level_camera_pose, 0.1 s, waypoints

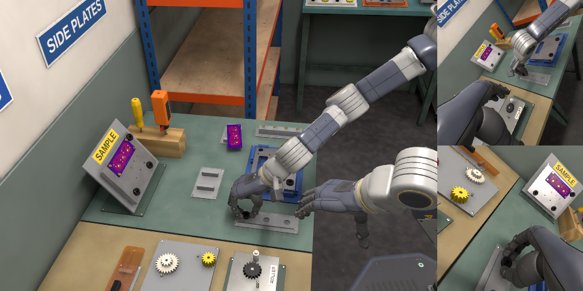R 28 837 736, 1 100 0, -98 0 21, 15, tips 15 31 125, 23 61 126, 6 62 125, -9 41 58, -21 40 53. L 187 611 501, 0 100 0, 67 0 -74, 96, tips 15 12 123, 21 -106 124, 4 -106 125, -13 -107 122, -28 -104 102. Base. Camera 864, -3 63 78, 100 6 0
R507709434501600500402500521015t500500500i500500500m500500500r500500500l500500500 L547653375500600500567500426096t500500500i500500500m500500500r500500500l500500500 B500500500

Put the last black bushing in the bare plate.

R507705435500600500402500521000t501508498i499496499m500497499r499501499 B499500500
